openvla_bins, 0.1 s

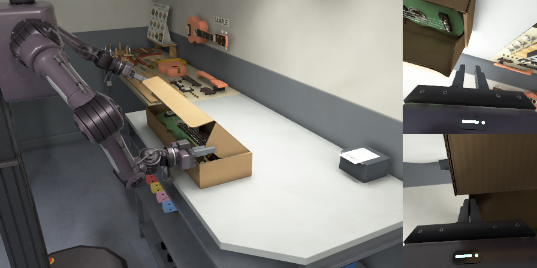R 30 50 1208, 92 -16 36, -40 -38 84, 2. L -264 -250 1713, 82 37 43, -39 -19 90, 21. Base. Camera 683, -2 -91 -41

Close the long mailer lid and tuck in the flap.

128 128 128 128 128 128 0 133 119 123 119 126 140 7 128 128 128
